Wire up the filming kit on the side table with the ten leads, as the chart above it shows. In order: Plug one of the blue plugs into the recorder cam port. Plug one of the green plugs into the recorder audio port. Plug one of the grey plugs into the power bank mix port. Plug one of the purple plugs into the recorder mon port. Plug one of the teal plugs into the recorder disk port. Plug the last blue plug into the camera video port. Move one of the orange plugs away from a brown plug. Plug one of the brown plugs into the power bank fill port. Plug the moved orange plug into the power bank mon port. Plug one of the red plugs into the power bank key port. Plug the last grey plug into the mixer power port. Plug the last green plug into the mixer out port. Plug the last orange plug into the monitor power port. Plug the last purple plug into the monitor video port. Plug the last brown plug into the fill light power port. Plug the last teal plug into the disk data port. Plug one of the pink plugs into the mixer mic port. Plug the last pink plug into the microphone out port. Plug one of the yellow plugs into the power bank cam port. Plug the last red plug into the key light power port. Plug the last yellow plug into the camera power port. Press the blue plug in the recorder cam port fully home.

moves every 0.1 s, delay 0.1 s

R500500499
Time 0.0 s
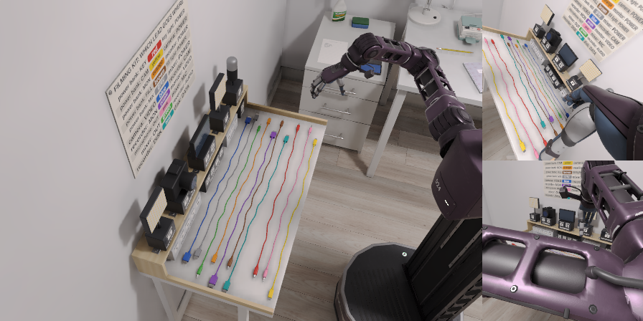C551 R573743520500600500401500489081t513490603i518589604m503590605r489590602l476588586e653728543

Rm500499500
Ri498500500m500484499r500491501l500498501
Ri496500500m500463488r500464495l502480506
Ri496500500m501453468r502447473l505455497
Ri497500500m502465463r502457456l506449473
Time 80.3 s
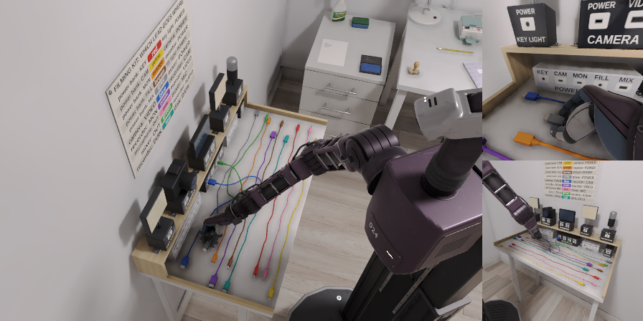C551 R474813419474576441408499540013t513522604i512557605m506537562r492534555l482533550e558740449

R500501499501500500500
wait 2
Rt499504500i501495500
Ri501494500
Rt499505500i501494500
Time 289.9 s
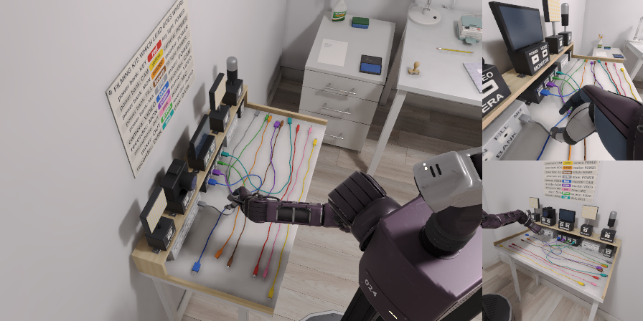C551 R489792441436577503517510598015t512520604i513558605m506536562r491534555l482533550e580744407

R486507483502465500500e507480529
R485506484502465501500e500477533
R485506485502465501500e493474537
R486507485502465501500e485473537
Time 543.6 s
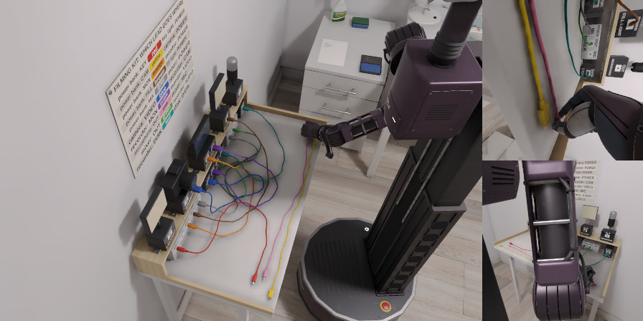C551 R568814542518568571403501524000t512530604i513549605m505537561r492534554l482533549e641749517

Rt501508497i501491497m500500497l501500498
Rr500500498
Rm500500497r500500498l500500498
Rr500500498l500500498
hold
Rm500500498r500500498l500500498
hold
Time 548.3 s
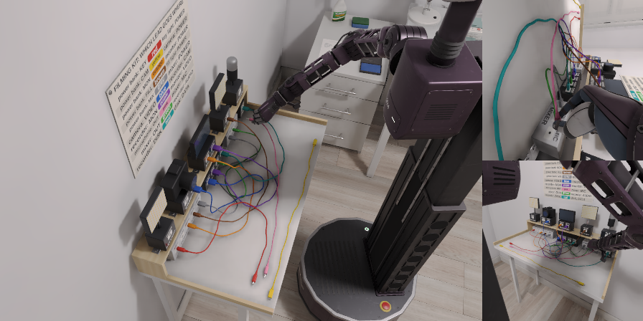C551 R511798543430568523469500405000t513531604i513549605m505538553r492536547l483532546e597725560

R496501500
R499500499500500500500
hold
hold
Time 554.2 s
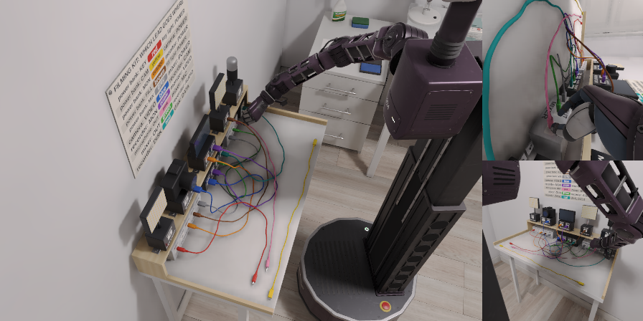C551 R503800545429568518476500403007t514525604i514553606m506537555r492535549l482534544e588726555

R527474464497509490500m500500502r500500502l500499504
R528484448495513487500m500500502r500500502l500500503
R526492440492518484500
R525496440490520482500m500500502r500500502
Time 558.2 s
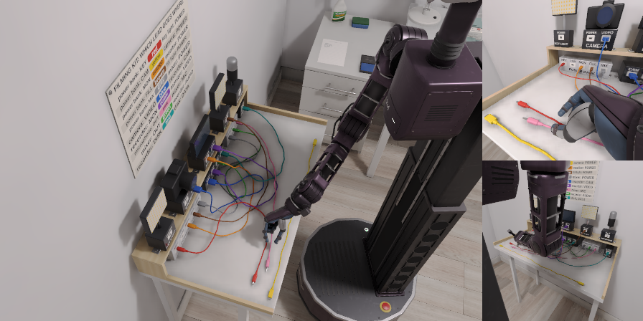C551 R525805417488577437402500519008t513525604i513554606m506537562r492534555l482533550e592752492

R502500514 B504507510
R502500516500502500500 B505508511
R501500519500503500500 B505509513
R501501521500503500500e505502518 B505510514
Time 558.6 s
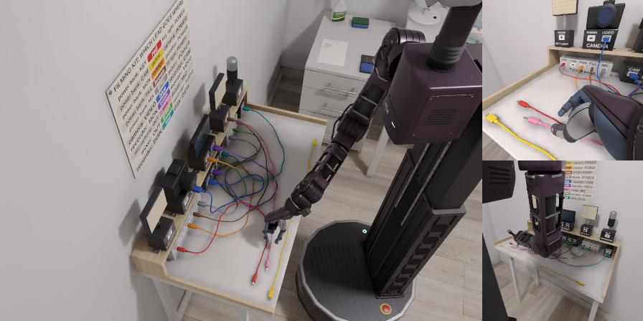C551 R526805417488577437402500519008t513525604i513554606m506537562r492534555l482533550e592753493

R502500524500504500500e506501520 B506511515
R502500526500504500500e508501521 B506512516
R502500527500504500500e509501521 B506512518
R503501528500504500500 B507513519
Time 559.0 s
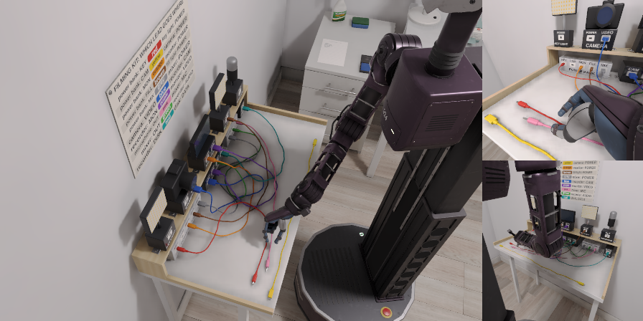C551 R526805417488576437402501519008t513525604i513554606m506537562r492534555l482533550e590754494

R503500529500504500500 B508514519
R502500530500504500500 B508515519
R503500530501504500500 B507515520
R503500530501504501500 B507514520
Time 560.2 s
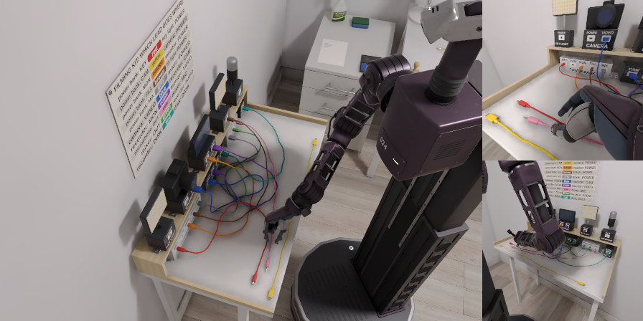C551 R526805417488577437402500519008t513525604i513554606m506537562r492534555l482533550e588749494

R502500522500503500500e506493515 B506511515
R502500521500503500500e505494514 B505510514
R501500519500503500500e506495512 B504508512
R502500517500503500500e506496510 B504507511
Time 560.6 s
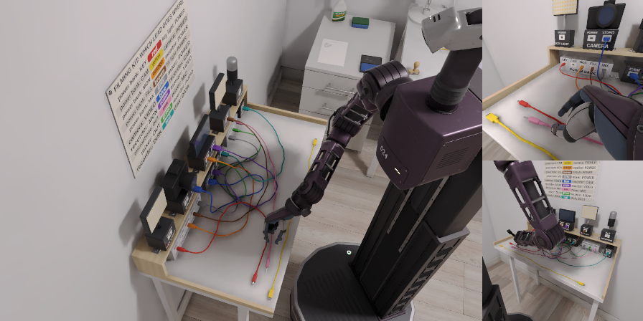C551 R526805416488576437402500519008t513525604i513554606m506537562r492534555l482533550e587747493

R501500514e505496508 B504507509
R501500510e505496506 B503506507
R501500507501501500500e503497504 B502504506
R501500506e502498503 B502503505
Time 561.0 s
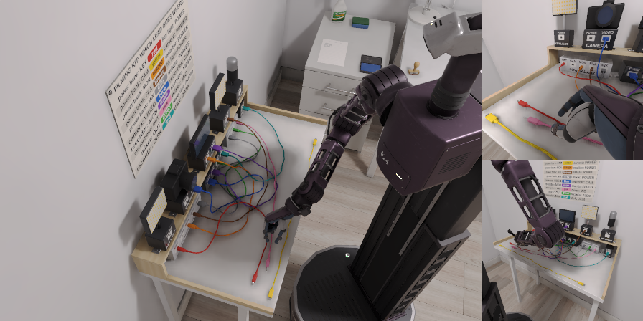C551 R526805416489577437402500518008t513525604i513554606m506537562r492534555l482533550e587745493

R500500504500501500500e501499502
Re501500501
R500500499
hold
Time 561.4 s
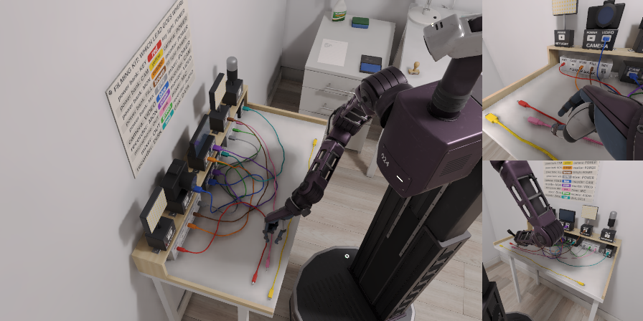C551 R526805417488577437402500519008t513525604i513554606m506537562r492534555l482533550e587745492

hold
R498501489500502500500
R495504479500504500500
R493508469500507499500
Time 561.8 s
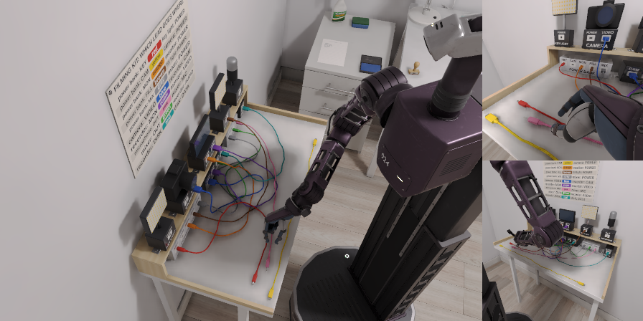C551 R525805414487576437402500521008t513525604i513554606m506537562r492534555l482533550e587747488

R493511467500509499500
R495513476500507499500
R498513489500504500500
R500512497
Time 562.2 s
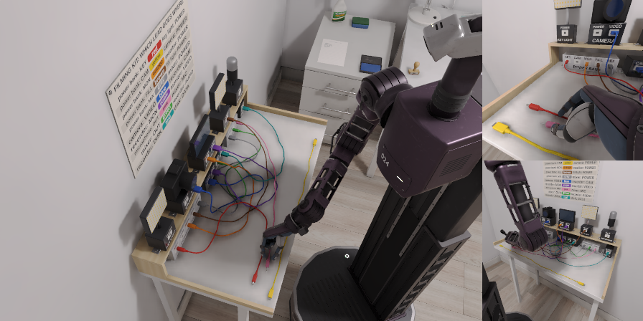C551 R523810404482577438405502530008t513525604i513554606m506537562r492534555l482533550e589753475

R501510500e499501496
Re497500499
R500502499
hold
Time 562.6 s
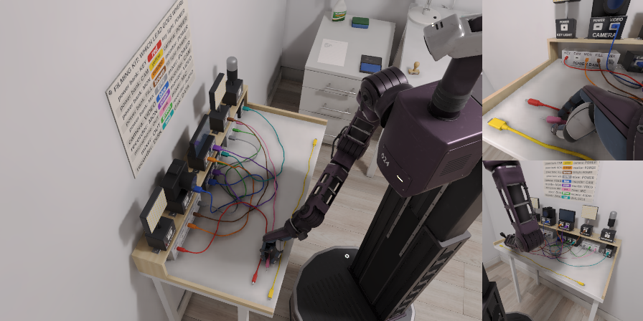C551 R523813404481576438405501531008t513525604i513554606m506537562r492534555l482533550e589753474

hold
hold
R500501500
hold
hold
hold
Ri499501499
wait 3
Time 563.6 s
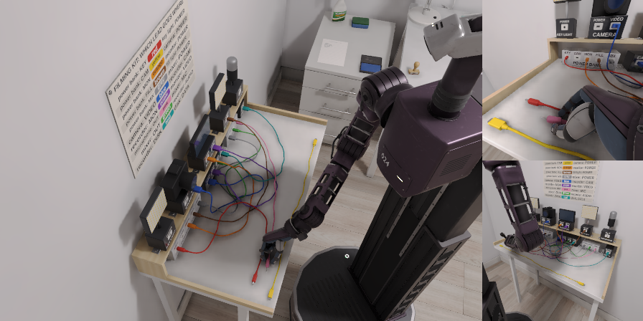C551 R523813404481576438405501531008t513525604i513554605m506537562r492534555l482533550e589753474

Rt500505499i501496499
Rt500510498i501491498m500500497r500500497l501500498
Rt500509498i501492498
hold
Ri501495499m500500497r500500498l501500498
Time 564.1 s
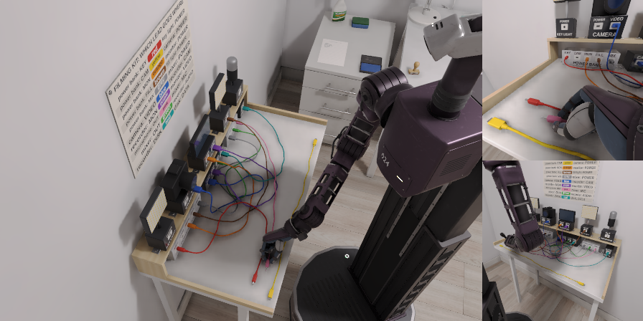C551 R523813404481576438405501531001t513530603i513550604m506537559r492534553l483533548e589753474

Rt501506498i501494498r500500498
Rt501507498i501493498m500500497r500500498l500500498
Rm500500497r500500498l500500498
Rt500508498i501492498r500500498
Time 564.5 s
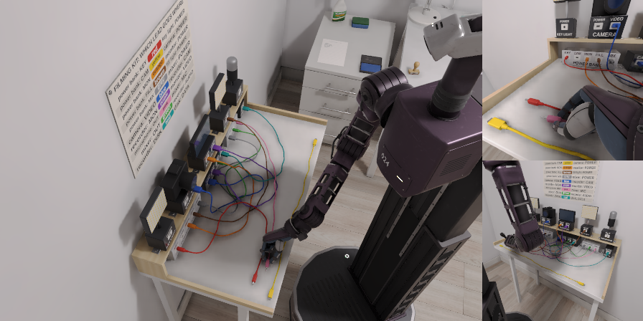C551 R523813404481576438405501531001t513530603i513549604m506537556r492534551l483533546e589753474

Rm500500498r500500498l500501498
Rt501509497i502491497m500500498r500501498
Rt501510497i502490497
Rt501511496l500501499
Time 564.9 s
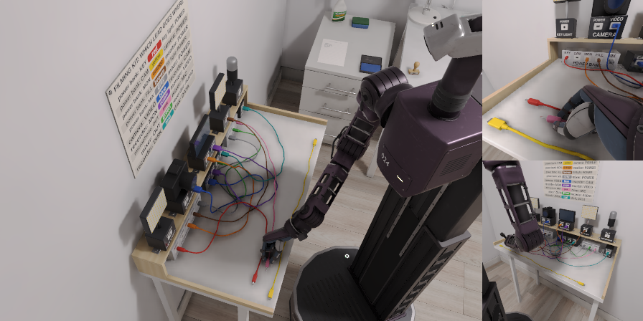C551 R523813404481576438405501531001t513530604i514549605m506537553r492534548l482534544e589753474

Ri501489496r499501499
Rt501512496i501488496
Ri502488495
Rt501513496r500501499l500501500
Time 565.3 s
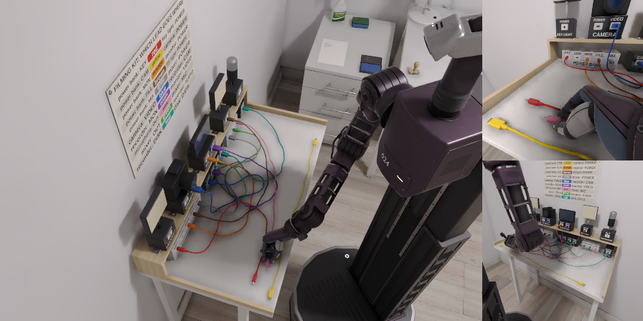C551 R523813404481576438405501531000t513530604i513549605m506537553r491535547l482535543e589753474

Rt502513496i502487495
Rt502514495
hold
Rt503520491i504481491
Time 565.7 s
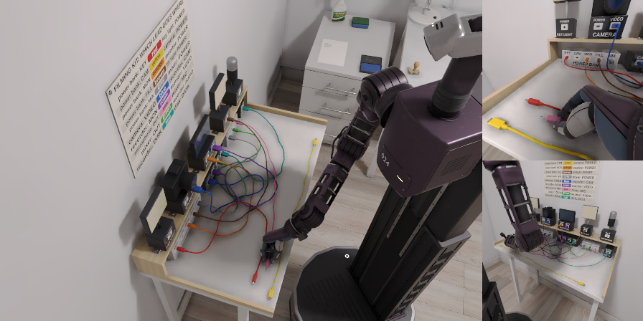C551 R523813404481576438405501531000t513530604i513549605m506537553r491536547l482535543e589753474

Rt503522490i504479490
Rt503523490i505477489
Ri505477488
Rt503524489i505476488
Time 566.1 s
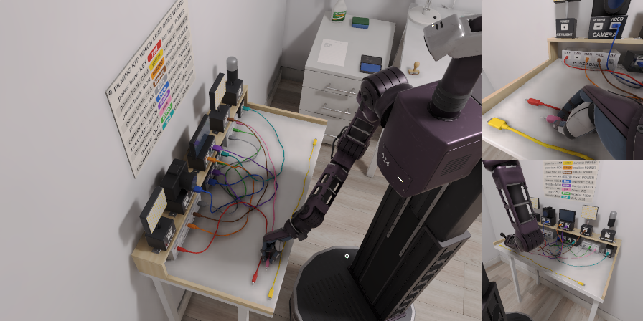C551 R523813404481576438405501531000t513531604i513548605m506537553r492536547l482535543e589753474

hold
Rt503525488i505476487
Ri505475487
Rt503526487
Rt504526487i505475486l501498502
hold
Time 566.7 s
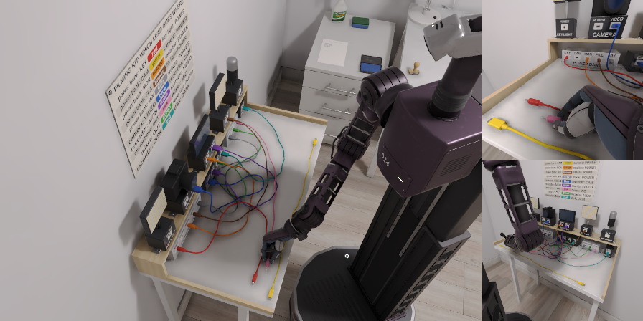C551 R523813404481576438405501531000t513531604i514548605m506537553r491536547l482535543e589753474

Rl501498502
Rl501498502
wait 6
R500496499
R500491501
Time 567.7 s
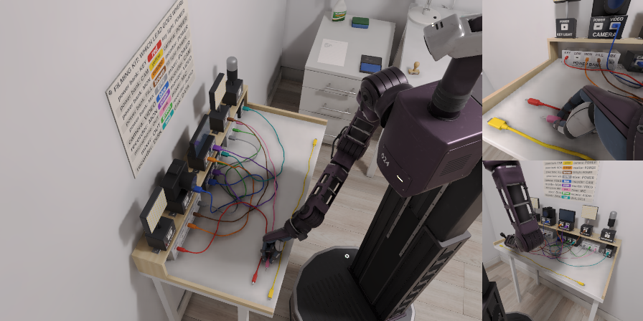C551 R523813404481576438405501531000t513531604i514548605m506537553r492536547l483532546e589753474

R500484510500502500500
R500479523500505500500
R501476540500509500500
R501476553500513501500e517485535
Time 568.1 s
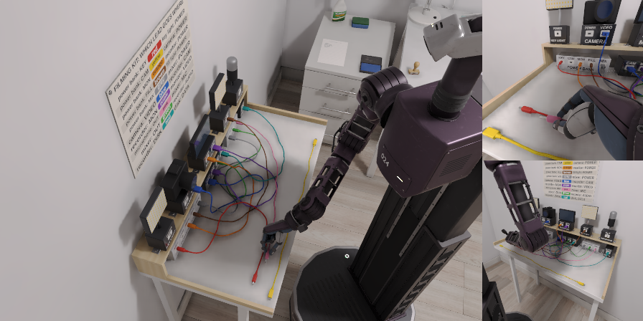C551 R523805413477577440407502537000t513531604i514548605m506537553r492536547l483532546e592750483

R501479559500516501500e520483534
R501480561500519500500e522483529
R501482562501521500500e524482524
R501483562501522500500e523483520
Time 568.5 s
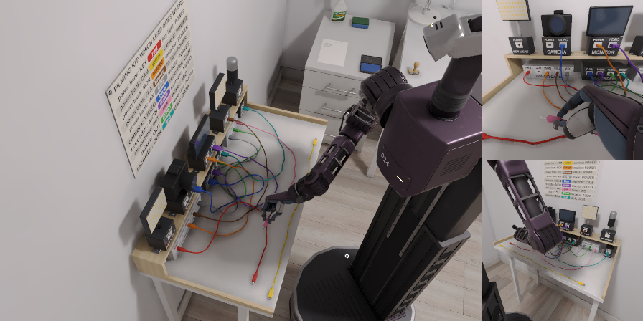C551 R523797438463577447419502559000t513531604i514548605m506537553r492536547l483532546e600743496

R500485563501524501500e522484516
R500486564500525501500
R500488564500526500500
R500490564501526500500e515490506
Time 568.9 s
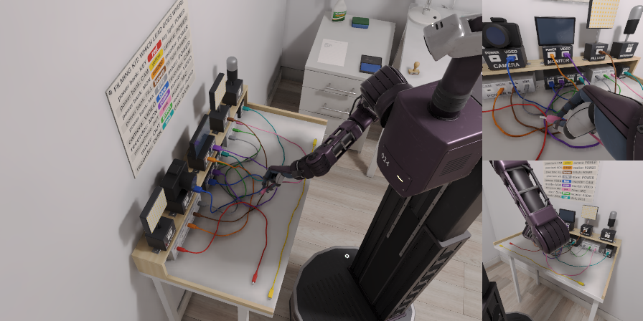C551 R522791465448577463443502582000t513531604i514548605m506537553r492536547l483532546e608736501

R500490563501527500500e511492505
R500490564501527500500e508493505
R500490563501527500500e504495504
R500490564501527500500e501496504
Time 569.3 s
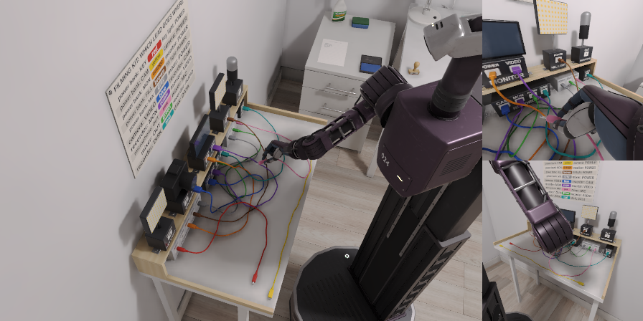C551 R521786491438577484476501597000t513531604i514548605m506537553r492536547l483532546e612733504

R500489564501526500500e502502496
R499489563501525500500e499506494
R499488563501524500500e493503500
R499487564501522500500e488499507
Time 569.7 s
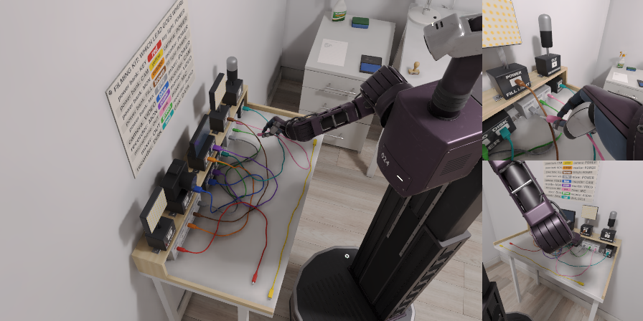C551 R521782518436577506510500599000t513531604i514548605m506537553r492536547l483532546e611733504

R499486564500521500500e484495511
R498486562500519500500e482494512
R494487559501516500500e478493513
R490490553501512499500e474494513
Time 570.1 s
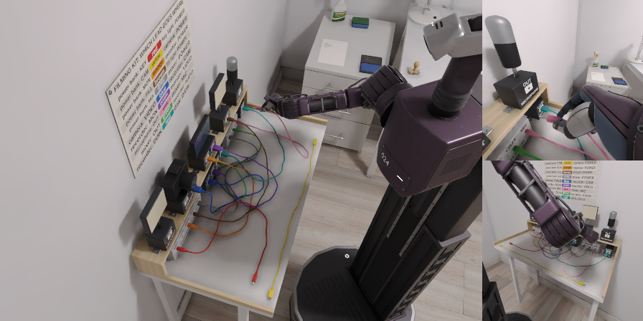C551 R520776545440577522535501593000t513531604i514548605m506537553r492536547l483532546e604731509

R486494537501508500500e474496509
R484498521
R487500508
R492500502
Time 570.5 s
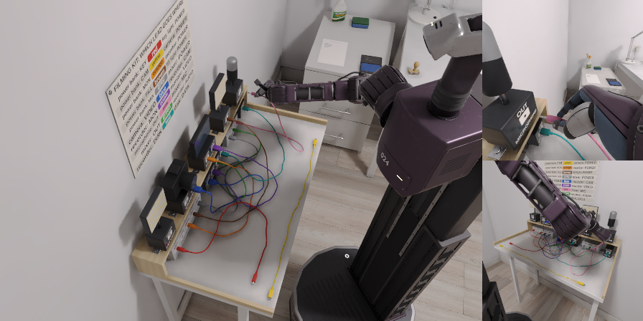C551 R514775556441577527542500591000t513531604i514548605m506537553r492536547l483532546e595730511

hold
R499500499
R500500499
hold
hold
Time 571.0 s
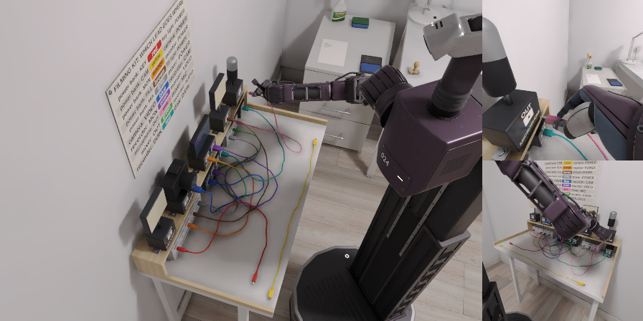C551 R513775556441576527542500591000t513531604i514548605m506537553r492536547l483532546e594730511

hold
hold
R500499498
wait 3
R494501499500500499500
R489502500500499499500
R488502501
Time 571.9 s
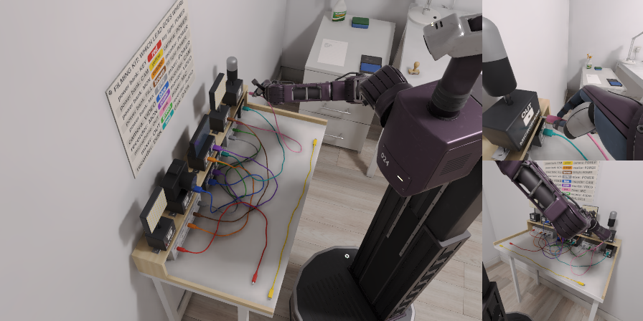C551 R512776556442577527542500591000t513531604i514548605m506537553r492536547l483532546e592730511

R492501501
hold
R499499499
hold
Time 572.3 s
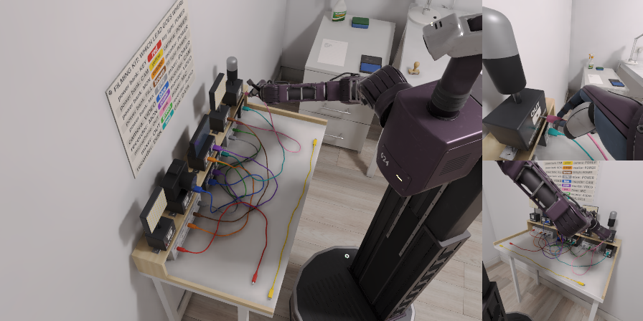C551 R509776557442577526541500591000t513531604i514548605m506537553r492536547l483532546e590730511

hold
hold
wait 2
R499499499500499501500
R498498500
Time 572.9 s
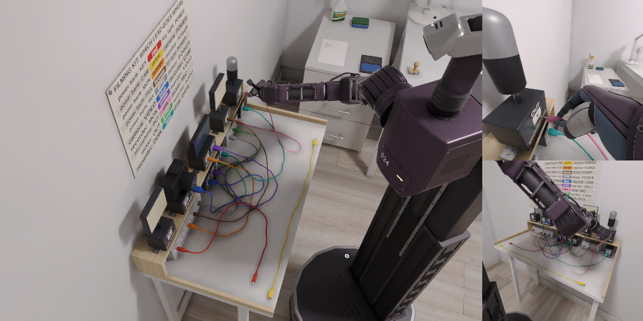C551 R509776557442577526541500591000t513531604i514548605m506537553r492536547l483532546e590730511

R497499501
R495499501
R495500501
R495499500
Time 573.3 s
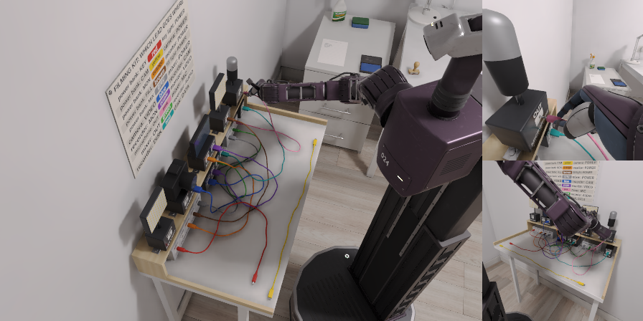C551 R507776557441576526540500591000t513531604i514548605m506537553r492536547l483532546e589730511

R497499499
hold
hold
hold
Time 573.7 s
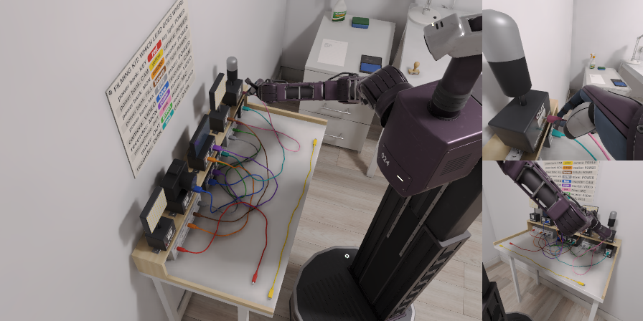C551 R507776558441576526540500591000t513531604i514548605m506537553r492536547l483532546e588730511

hold
R498500499498501501500t501509498i501493498m499499508r500498508l500501503
R497500499496502501500t502520492i503482492m499499506r500498506l500501502
R496499499496502501500t504529485i505473485m500500502r500500502l500501500
R495499500497502501500m500500497r500500498l501500498
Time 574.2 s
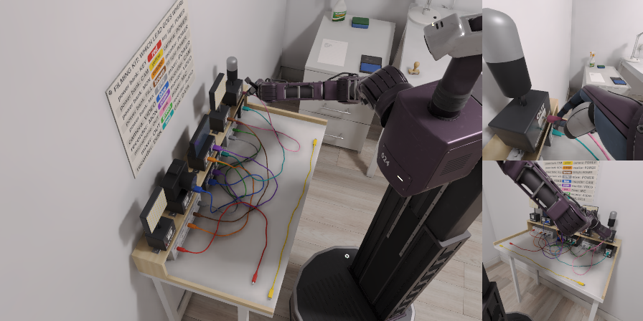C551 R506776558441577524542504591000t512532604i514549605m505536559r492534553l482533548e587730511

R494500500497502501500r500500498l501500498
R494499500498502501500t505528486m500500497r500500498l500500498
R494498500498502501500r500500498l500500498
R493499501
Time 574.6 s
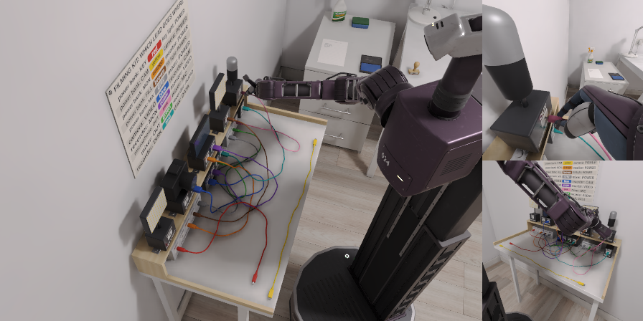C551 R505776558441577523545507589000t511532604i514549605m505536555r492534550l482533545e585730511

R492499501499501501500
R492499500499500501500t507527486m500501499r500501499l500501499
R493499500499500501500
hold
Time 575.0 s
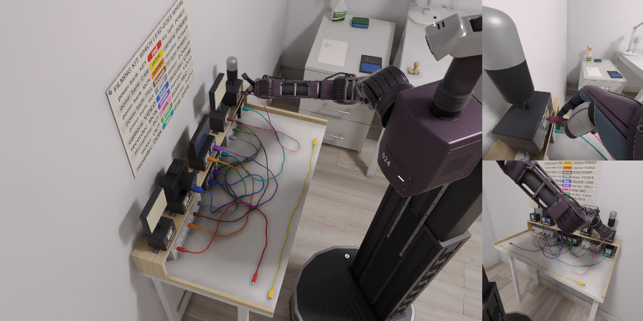C551 R505776558441577523546509588000t509533603i514549605m505537554r492534548l482533544e584730511

Rt510527486i506472484r500501499l500501499
hold
hold
R493500499499503501500t511527486i506473485
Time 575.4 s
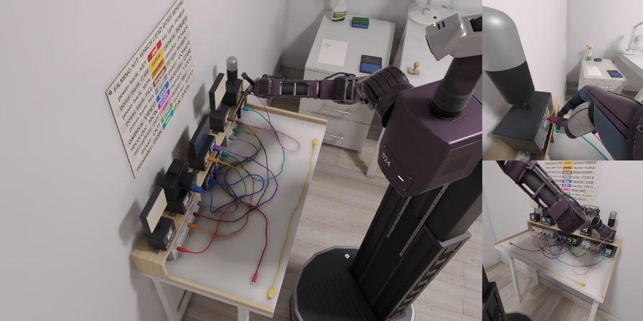C551 R504776558441577523546510588000t508533603i513549605m505538553r492536547l482534543e584730511

R493499498497506502500e490499500
R492499498496507502500
R493499499497506502500
R493499499497506501500
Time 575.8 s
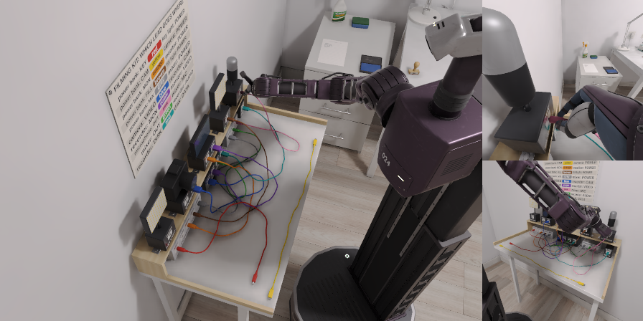C551 R504776558441577524553514584000t509533603i513550605m505538553r492536547l482535543e581730510

R492499500498505501500
hold
Rt513526486r499501500l500501500
hold
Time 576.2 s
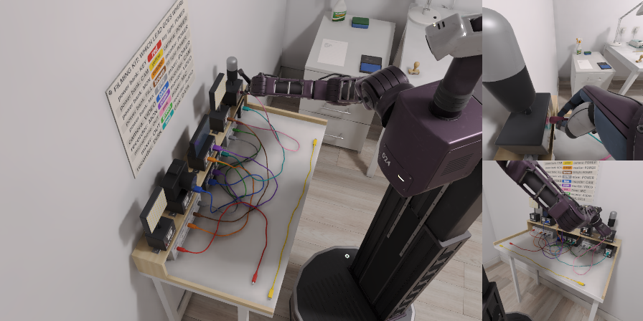C551 R503775558442578526558516580000t508534603i513550605m505538553r492536547l482535543e579731509

hold
R496500499t507514495i502485494
R498499498t499500500i500499500r501499500l500499500
R500499498500500500500t500498500i500502500
R502499497t500496500i500503500
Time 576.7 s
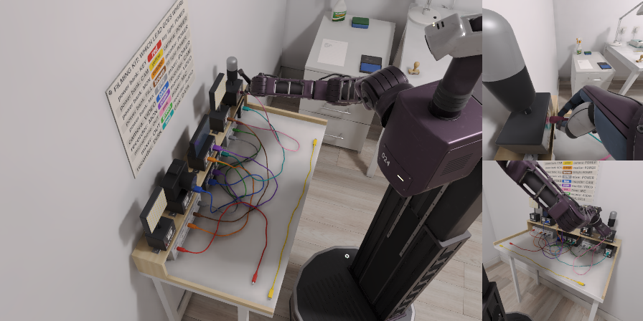C551 R503775558442577526557516580000t507533603i513552606m505538553r492536547l481535543e579731509

R505498496t501496500i500503499
R508495495
R513490495t500498500
R518485491500498499500
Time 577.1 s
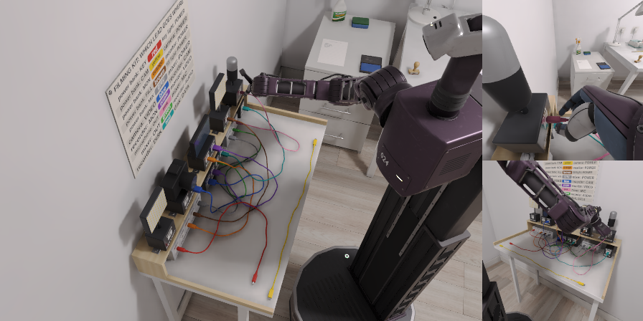C551 R506773557442577526557516580005t508529603i513556605m505538553r492535547l481534543e583731510

R523484480499491497500t502496501i500498501m500499503r499500502l500500501
R526486467497482495500t503496501m500500505r499499503l501499504e542491507
R523491457497474493500t504496501i500499500r500498504l501499504e543486508
R518496453497470491500m500500502r500499505l500499502e536484508
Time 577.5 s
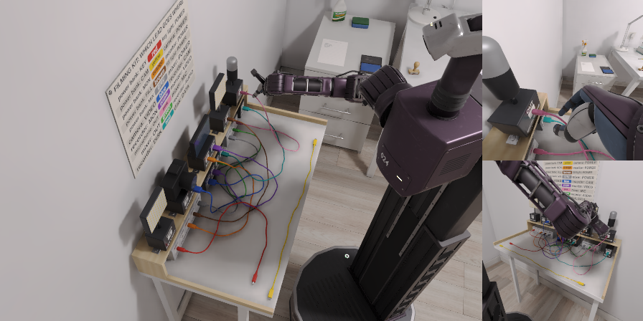C551 R516768545443582511540516590008t511525604i513555606m505537557r492534550l482534546e599728512

R512501453498469490500m500500502l500500501e527483508
R508503455499468490500r500501503l500500501e520481510
R505504456500468490500m500500502r500500502e513480511
R504505457500468490500m500500502l500500501e506480511
